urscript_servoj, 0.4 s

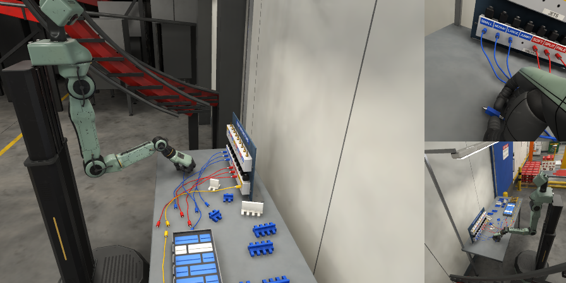R joints -15 -6 111 -7 -65 37, 544 138 0, 8 28 -96, 96 -27 1, 5, tips 22 39 129, 24 73 131, 8 53 89, -13 48 79. Torso joints 720. Base. Camera 387 -1327 885, 19 88 -43, 98 -21 1
servoj([-0.2704, -0.1077, 1.9299, -0.1253, -1.1274, 0.6512])
rq_move(244)
set_thumb([0.022, 0.039, 0.129])
set_index([0.024, 0.073, 0.131])
set_middle([0.008, 0.053, 0.089])
set_ring([-0.013, 0.048, 0.079])
set_torso([0.720])
set_base([0.000, 0.000, 0.0000])

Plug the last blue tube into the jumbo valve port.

rq_move(255)
set_thumb([0.023, 0.043, 0.129])
set_index([0.025, 0.065, 0.131])
set_middle([0.008, 0.053, 0.090])
set_base([0.000, 0.000, 0.0002])
